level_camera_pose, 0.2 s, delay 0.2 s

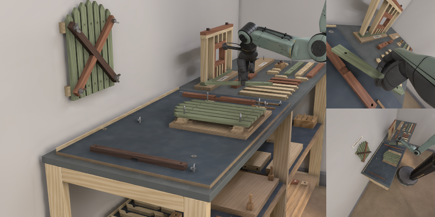R 346 480 1957, 1 100 1, 18 -2 98, 24, tips 19 33 148, 31 76 150, 8 76 150, -13 51 68. Base. Camera 580, -1 29 96, 100 2 0
R587620739501600501518498598024t500500500i500500500m500500500r500500500 B500500500

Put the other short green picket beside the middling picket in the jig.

R584613735498600503471496596009t502519495i499491497m499491496
